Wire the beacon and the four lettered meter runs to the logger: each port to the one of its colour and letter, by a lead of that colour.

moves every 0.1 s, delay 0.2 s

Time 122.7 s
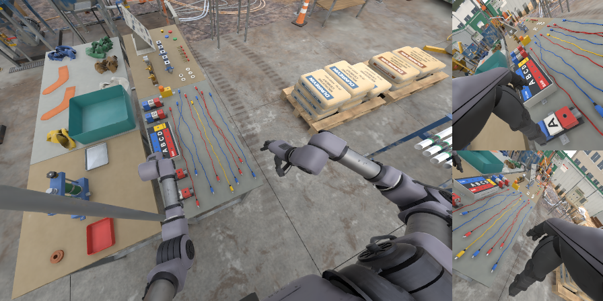C564 R550651314500600500459500591096t515488623i526605624m505606625r484606622l460602603e635604258 L418691322500600500541500409096t515512623i526395624m505394625r484394622l460398603e463637228 E476564

hold
Lm500502500
Lm500519499r501511501l500502501
Lm500544485r504542494l505524507
Lm500556462r505563467l511553495
Li500501500m500542456r504552447l512561467
Lm500519468r501524456l507540453
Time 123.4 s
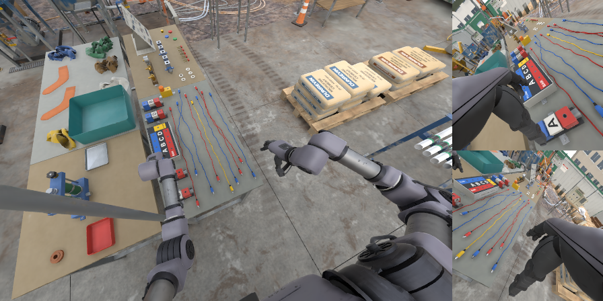C564 R550651314500600500459500591096t515488623i526605624m505606625r484606622l460602603e635604258 L418691322500600500541500409081t515512623i526395624m505438610r488436615l466424610e463637228 E476564

Lr500505478l502512465
Li500499500m500501493r500501493l499499484
Lm500500495r500500495l500499494
Rm500498500 Lr500499496
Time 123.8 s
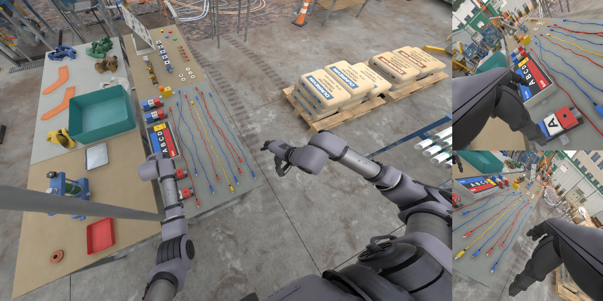C564 R550651314500600500459500591096t515488623i526605624m505606625r484606622l460602603e635604258 L418691322500600500541500409071t515512623i526395624m505457578r489461570l473463563e463637228 E476564

Rm500481499r501490501l500498501 Ll500500498
Rm500456485r504458494l505476507
Rm500444462r505437467l511447495
Ri500499500m500458456r504448447l512439467
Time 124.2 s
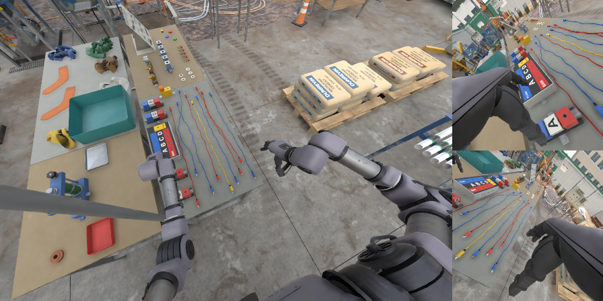C564 R550651314500600500459500591092t515488623i526605624m505585623r485591623l462596606e635604258 L418691322500600500541500409071t515512623i526395625m505456574r489460566l473462560e463637228 E476564

Rm500481468r501476456l507460453
Rr500495478l502488465
Ri500501500m500498493r500499493l499502484
Rm500500495r500500495l500501494
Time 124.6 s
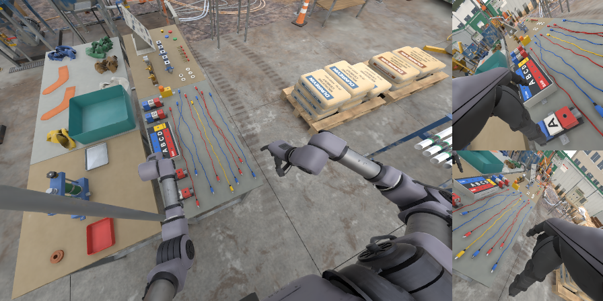C564 R550651314500600500459500591071t515488623i526604625m505544579r489539571l473537564e635604258 L418691322500600500541500409071t515512623i526395625m505456574r489460566l473462560e463637228 E476564

R500503500l500500496 L500503500
R500510500e500510500 L500510500e500509500
R500518500e500518500 L500518500e500518500
R500525500e500525499 L500525499e500524500
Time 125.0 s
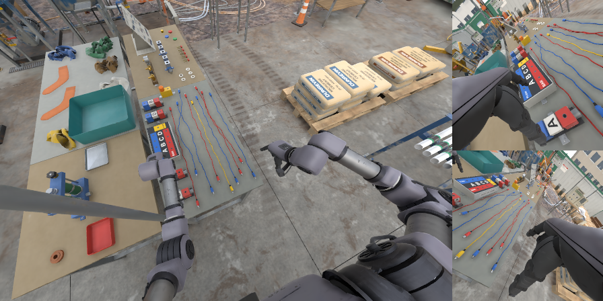C564 R550652314500600500459500591072t515488623i526605625m505544574r489540567l473537560e635604258 L418691322500600500541500409071t515512623i526395625m505456574r489460566l473462560e463637228 E476563

R500525500e499525498 L500525500e500522500
R500524500e499524499 L500524500e500521500
R500520500e501520501 L500520500e500522500
R500512500e502512504 L500512500e501519500
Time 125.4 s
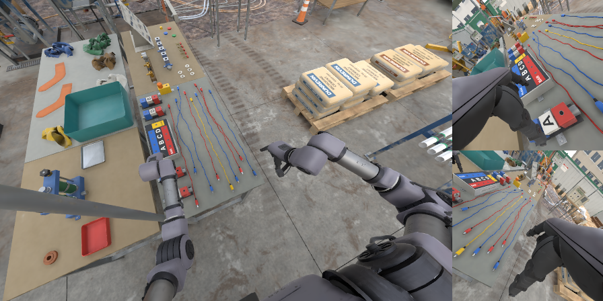C564 R550653314500600500459500591072t515488623i526605625m505544574r489540566l473537560e634605257 L418692322500600500541500409071t515512623i526395625m505456574r489460566l473462560e463637228 E476564

hold
hold
hold
hold
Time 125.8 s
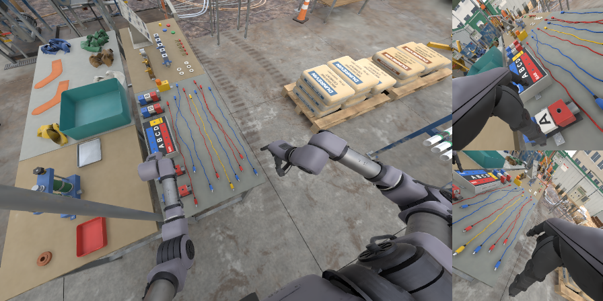C564 R550651314500600500459500591072t515488623i526605625m505544574r489540566l473537560e635603258 L418690322500600500541500409071t515512623i526395625m505456574r489460566l473462560e464637228 E476564

hold
R499500500
R496500498498502503500
R489501495496504509500
R482501492493507515500
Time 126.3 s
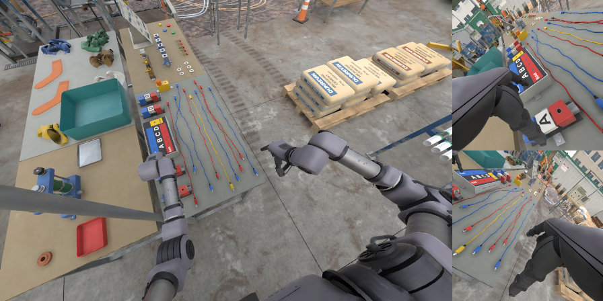C564 R550651314500600500459500591072t515488623i526605625m505544574r489540566l473537560e635604258 L418690322500600500541500409071t515512623i526395625m505456574r489460566l473462560e463637228 E476564

R474500489490511521500
R467497487486514527500
R461493486482517532500
R458487487478521537500
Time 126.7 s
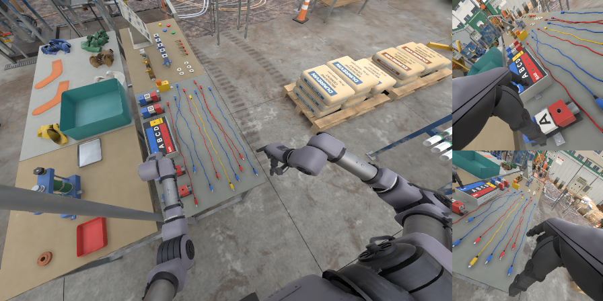C564 R541651310476596490470503595072t515488623i526605625m505544574r489540566l473537560e633609255 L418690322500600500541500409071t515512623i526395625m505456574r489460566l473462560e463637228 E476564

R458481489473524541500
R460475493468527545500
R466469500464528548500
R473465507460530551500
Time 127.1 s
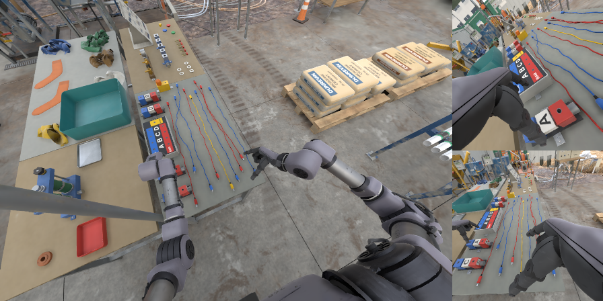C564 R522644304426563477493527596072t515488623i526605625m505544574r489540566l473537560e627620248 L418690322500600500541500409071t515512623i526395625m505456574r489460566l473462560e463637228 E476564

R484463515457530553500
R496463524453531557500
R511467533450531561500
R527476541448532565500
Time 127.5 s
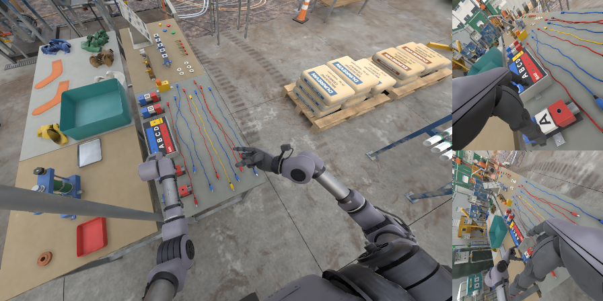C564 R511626309401487502491574567072t515488623i526605625m505544574r489540566l473537560e618631238 L418690322500600500541500409071t515512623i526395625m505456574r489460566l473462560e463637228 E476564

R542491545447532568500
R554510544448532570500
R559532537450533569500
R557550525454532564500
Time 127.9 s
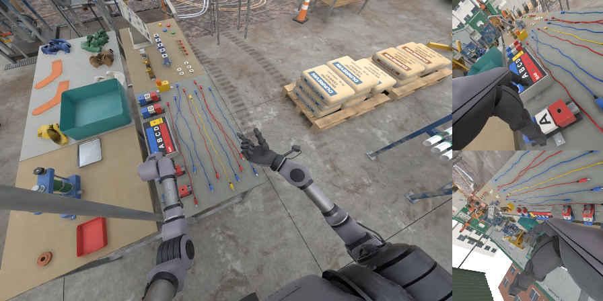C564 R526617329457442569435573521072t515488623i526605625m505544574r489540566l473537559e606640225 L418690322500600500541500409071t515512623i526395625m505456574r489460566l473462560e463637228 E476564

R551563513458531560500
R542570501462530555500
R531571491467528549500
R522566484471526542500
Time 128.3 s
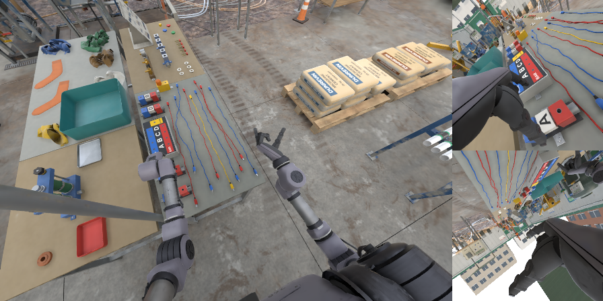C564 R551639339529494596405512529072t515488623i526605625m505544574r489540566l473537559e592645214 L418691322500600500541500409071t515512623i526395625m505456574r489460566l473462560e463637228 E476564

R514555481477522533500
R506544482482517526500
R503531486487512518500
R502518492492508510500
